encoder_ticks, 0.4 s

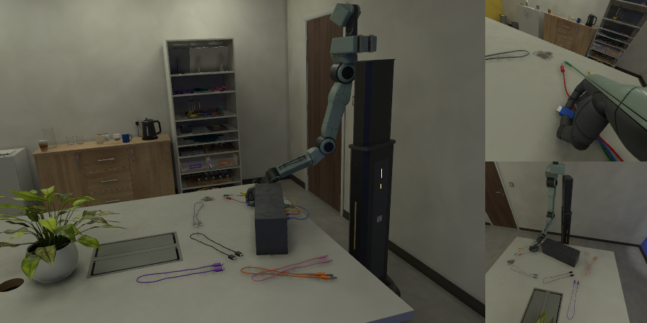R joints -63 9 63 -42 -50 104, 408 434 747, 7 35 -93, 98 -22 0, 6, tips 22 37 128, 24 72 130, 8 53 76, -13 51 68. Torso joints 781. Base. Camera -1241 1668 1574, 78 -57 -26, -60 -80 -5
1335,2145,2761,1574,1484,3230,6,22,37,128,24,72,130,8,53,76,-13,51,68,781,0,0,2048

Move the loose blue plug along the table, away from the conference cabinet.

1336,2138,2793,1588,1466,3209,0,23,48,124,26,61,125,8,54,76,-13,51,68,781,0,0,2048
